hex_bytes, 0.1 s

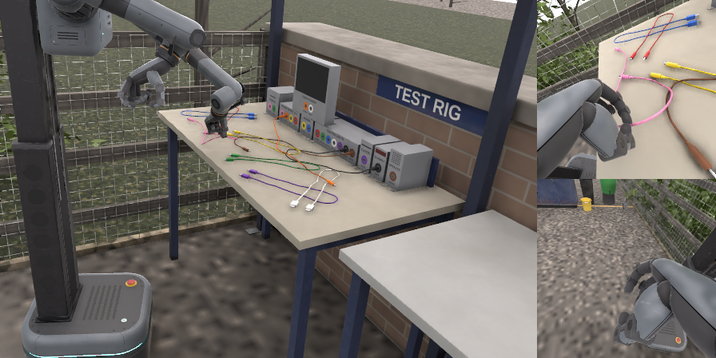R -291 377 1218, 10 88 -46, -99 14 6, 18, tips 17 22 108, 26 70 109, 6 44 75, -13 40 67. L -143 679 1888, 21 97 12, 60 -3 -80, 0, tips 18 -37 108, 24 -50 109, 6 -45 64, -14 -43 56. Base. Camera 1568, 3 41 91, 100 -7 0

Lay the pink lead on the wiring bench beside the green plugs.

800800800800800800CEA8008008008008008008008008008008008007D0837877800800800FFA800800800800800800800800800800800800800800800
